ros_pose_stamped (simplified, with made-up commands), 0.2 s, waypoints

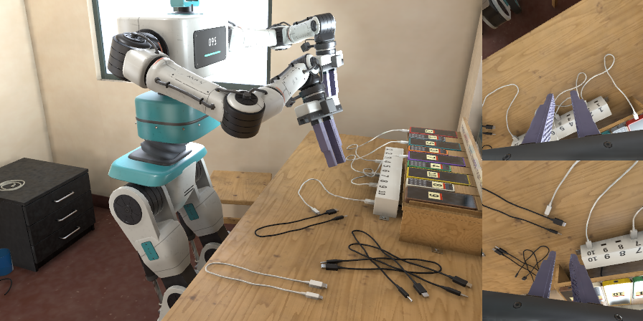R 514 -28 147, 43 -21 -88, 47 88 2, 26. L 435 307 213, 18 0 -98, 33 94 6, 30. Base. Camera 663 -1071 557, -35 86 -37, 93 37 0
right_pose: {position: {x: 0.5143, y: -0.0284, z: 0.1465}, orientation: {x: 0.236, y: 0.940, z: -0.049, w: 0.242}}
right_gripper: {position: 0.0256}
left_pose: {position: {x: 0.4350, y: 0.3075, z: 0.2125}, orientation: {x: 0.172, y: 0.981, z: 0.016, w: 0.091}}
left_gripper: {position: 0.0297}
base: {forward: 0.0000, left: 0.0000, turn_left: 0.000}

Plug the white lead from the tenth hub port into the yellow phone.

right_pose: {position: {x: 0.4772, y: -0.0496, z: 0.1131}, orientation: {x: 0.353, y: 0.899, z: -0.094, w: 0.243}}
left_pose: {position: {x: 0.4351, y: 0.3076, z: 0.2130}, orientation: {x: 0.172, y: 0.981, z: 0.016, w: 0.092}}
base: {forward: 0.0001, left: 0.0000, turn_left: 0.000}
